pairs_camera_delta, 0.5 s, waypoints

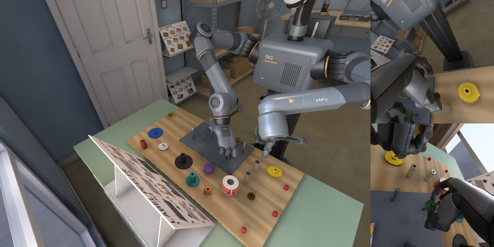R 172 127 770, 2 74 67, 15 67 -73, 14, tips 17 25 108, 26 66 109, 6 45 64, -14 43 56. L 309 97 725, 7 77 63, -27 63 -73, 30, tips 17 -12 114, 26 -73 109, 6 -44 75, -13 -41 66. Base. Camera 662, -6 -77 -64

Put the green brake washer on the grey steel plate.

R: position x=+2 y=+30 z=+25 rotation rx=-0.2 ry=+0.1 rz=+0.0 grip=-14 thumb thumb_x=+0 thumb_y=+3 thumb_z=-2 index index_x=-1 index_y=-6 index_z=-2 middle middle_x=+0 middle_y=+0 middle_z=+0 ring ring_x=+0 ring_y=+0 ring_z=+0 | L: position x=+13 y=+21 z=-1 rotation rx=-0.3 ry=-4.3 rz=-3.5 grip=-10 thumb thumb_x=+0 thumb_y=-9 thumb_z=-6 index index_x=+0 index_y=+5 index_z=+0 middle middle_x=+0 middle_y=+0 middle_z=-1 ring ring_x=+0 ring_y=+0 ring_z=+0
